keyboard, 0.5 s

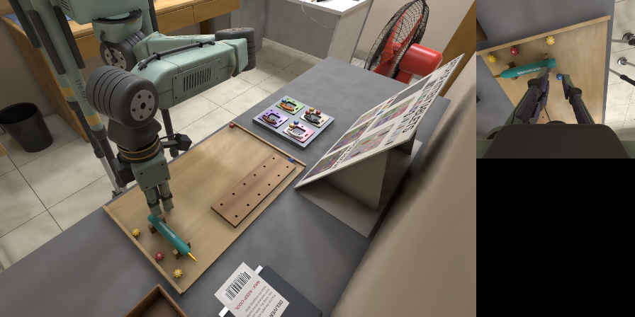R -148 446 303, 0 100 1, -57 -1 82, 24. Base. Camera 520, 2 72 69, 100 -3 0

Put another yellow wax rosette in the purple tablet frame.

> a40 f14 s39 e22
